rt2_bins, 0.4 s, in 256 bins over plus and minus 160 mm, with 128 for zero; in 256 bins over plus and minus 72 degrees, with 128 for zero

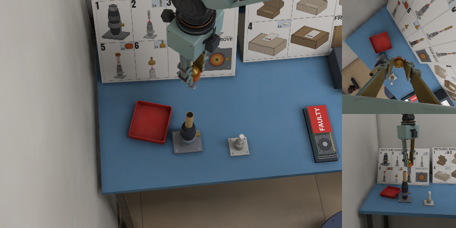R 660 -498 218, -2 -1 -100, -69 -73 2, 38. Camera 792 142 1362, -5 -41 -91, -99 10 1

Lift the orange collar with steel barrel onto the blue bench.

0 128 128 54 129 128 129 255
